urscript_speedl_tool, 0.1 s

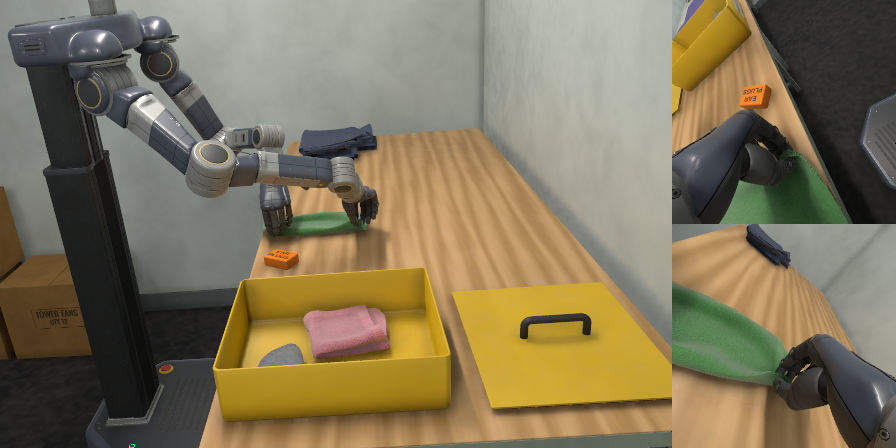R 7 608 1498, 6 98 20, 27 -21 94, 1, tips 19 44 121, 21 60 125, 4 59 124, -13 56 122, -28 58 110. L -216 608 1501, -2 99 17, -9 -17 98, 1, tips 18 -40 123, 20 -57 126, 4 -55 125, -12 -50 122, -27 -51 109. Base. Camera 639, -3 38 93, 100 8 0

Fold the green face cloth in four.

speedl(in_tool([-0.010, -0.039, -0.009, 0.00, 0.00, 0.00]), a=5) # right
rq_move(255) # right
set_thumb([0.000, 0.000, 0.000]) # right
set_index([0.000, 0.000, 0.000]) # right
set_middle([0.000, 0.000, 0.000]) # right
set_ring([0.000, 0.000, 0.000]) # right
set_little([0.000, 0.000, 0.000]) # right
speedl(in_tool([0.005, -0.030, -0.007, 0.00, 0.00, 0.00]), a=5) # left
rq_move(255) # left
set_thumb([0.000, 0.000, 0.000]) # left
set_index([0.000, 0.000, 0.000]) # left
set_middle([0.000, 0.000, 0.000]) # left
set_ring([0.000, 0.000, 0.000]) # left
set_little([0.000, 0.000, 0.000]) # left
set_base([0.000, 0.000, 0.00])
